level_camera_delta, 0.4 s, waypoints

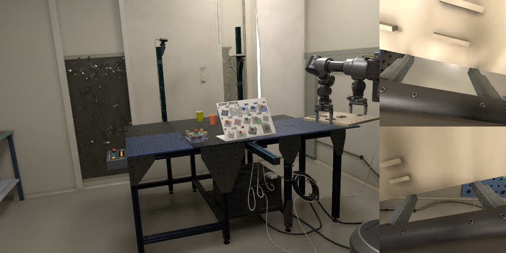R 1231 463 2257, 2 100 0, -46 1 89, 102. L 903 463 2086, -1 100 -2, 46 -1 -89, 102. Base. Camera 574, -1 20 98, 100 7 0

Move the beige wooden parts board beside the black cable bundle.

R481495492498499506501 L518494509504499495499 B500500449
